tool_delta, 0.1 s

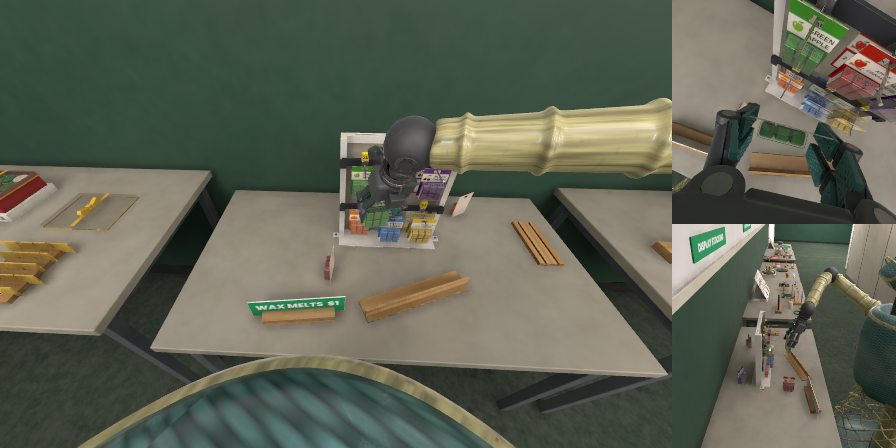R 104 402 465, -7 91 41, 99 0 17, 72. Base. Head 33 45. Camera 688, 0 71 71, 100 0 0

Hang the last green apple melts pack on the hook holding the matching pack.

R523483507492501517497 B500500500
